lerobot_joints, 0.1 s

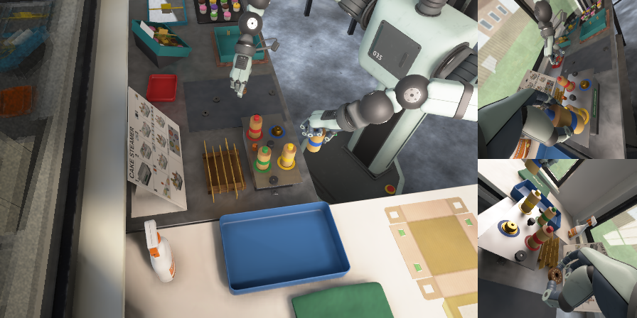R joints 128 54 49 111 36 -6 -74, 513 -201 163, 4 0 -100, 74 67 3, 10, tips 14 23 91, 15 54 92, 5 38 53, -8 36 47. L joints 132 42 59 113 38 -19 -70, 471 92 231, 1 0 -100, -47 88 -1, 29, tips 13 -18 104, 19 -60 105, 6 -59 105, -8 -36 47. Torso joints 569. Base. Camera 968 436 929, -33 -46 -82, -84 54 4
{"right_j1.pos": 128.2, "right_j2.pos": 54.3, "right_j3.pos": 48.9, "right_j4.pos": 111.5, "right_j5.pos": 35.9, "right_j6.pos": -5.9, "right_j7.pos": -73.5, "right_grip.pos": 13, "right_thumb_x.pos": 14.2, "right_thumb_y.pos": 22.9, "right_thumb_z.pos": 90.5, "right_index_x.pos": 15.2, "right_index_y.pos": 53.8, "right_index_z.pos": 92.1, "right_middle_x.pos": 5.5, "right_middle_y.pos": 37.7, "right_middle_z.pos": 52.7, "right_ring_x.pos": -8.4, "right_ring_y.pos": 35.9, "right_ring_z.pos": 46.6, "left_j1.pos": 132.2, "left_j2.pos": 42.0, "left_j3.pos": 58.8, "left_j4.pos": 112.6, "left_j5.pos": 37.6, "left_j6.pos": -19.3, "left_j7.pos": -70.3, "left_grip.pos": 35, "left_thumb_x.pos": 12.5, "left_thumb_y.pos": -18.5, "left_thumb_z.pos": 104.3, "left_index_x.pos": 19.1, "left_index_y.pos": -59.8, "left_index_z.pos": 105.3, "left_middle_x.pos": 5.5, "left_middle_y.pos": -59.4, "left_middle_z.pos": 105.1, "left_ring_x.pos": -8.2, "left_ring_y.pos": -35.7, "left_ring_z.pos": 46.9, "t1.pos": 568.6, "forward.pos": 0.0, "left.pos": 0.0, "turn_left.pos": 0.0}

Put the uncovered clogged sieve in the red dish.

{"right_j1.pos": 128.8, "right_j2.pos": 59.3, "right_j3.pos": 45.8, "right_j4.pos": 109.4, "right_j5.pos": 36.2, "right_j6.pos": 0.1, "right_j7.pos": -71.6, "right_grip.pos": 0, "right_thumb_x.pos": 14.4, "right_thumb_y.pos": 28.9, "right_thumb_z.pos": 87.5, "right_index_x.pos": 16.6, "right_index_y.pos": 44.6, "right_index_z.pos": 88.0, "right_middle_x.pos": 5.5, "right_middle_y.pos": 37.5, "right_middle_z.pos": 53.1, "right_ring_x.pos": -8.4, "right_ring_y.pos": 36.0, "right_ring_z.pos": 46.6, "left_j1.pos": 132.2, "left_j2.pos": 42.0, "left_j3.pos": 58.8, "left_j4.pos": 112.6, "left_j5.pos": 37.6, "left_j6.pos": -19.3, "left_j7.pos": -70.3, "left_grip.pos": 17, "left_thumb_x.pos": 15.5, "left_thumb_y.pos": -46.1, "left_thumb_z.pos": 94.4, "left_index_x.pos": 17.5, "left_index_y.pos": -44.5, "left_index_z.pos": 100.6, "left_middle_x.pos": 5.1, "left_middle_y.pos": -46.4, "left_middle_z.pos": 100.2, "left_ring_x.pos": -8.1, "left_ring_y.pos": -35.3, "left_ring_z.pos": 47.2, "t1.pos": 568.7, "forward.pos": 0.0, "left.pos": 0.0, "turn_left.pos": 0.0}
